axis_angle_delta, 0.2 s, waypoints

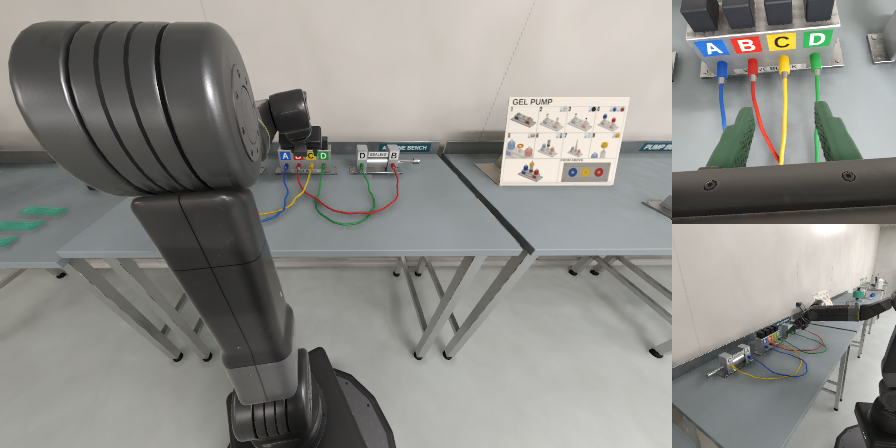R 564 -266 146, 65 -33 -68, -44 -90 0, 51. Base. Camera -93 -39 416, 69 -35 -63, -45 -89 0

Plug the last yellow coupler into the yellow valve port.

done
